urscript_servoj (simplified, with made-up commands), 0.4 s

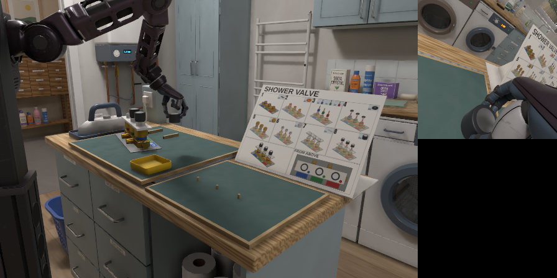R joints 1 119 -45 122 -120 63 -41, 257 -524 153, 0 0 -100, -14 -99 0, 35, tips 13 16 104, 20 63 105, 4 63 105, -8 36 47, -18 35 43. Torso joints 714. Base. Camera -848 -341 372, 93 -26 -27, -27 -96 0
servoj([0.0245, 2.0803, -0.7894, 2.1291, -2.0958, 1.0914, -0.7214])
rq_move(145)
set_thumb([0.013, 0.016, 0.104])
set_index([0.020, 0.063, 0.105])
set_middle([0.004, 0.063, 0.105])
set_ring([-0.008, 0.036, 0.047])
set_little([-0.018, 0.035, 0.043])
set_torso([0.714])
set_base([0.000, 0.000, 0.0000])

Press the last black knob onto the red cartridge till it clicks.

servoj([-0.3723, 2.1412, -0.2301, 2.0531, -1.9165, 1.1846, -0.7646])
rq_move(192)
set_thumb([0.015, 0.040, 0.097])
set_index([0.018, 0.050, 0.102])
set_middle([0.004, 0.051, 0.101])
set_ring([-0.008, 0.035, 0.047])
set_torso([0.713])
set_base([0.000, 0.000, 0.0001])
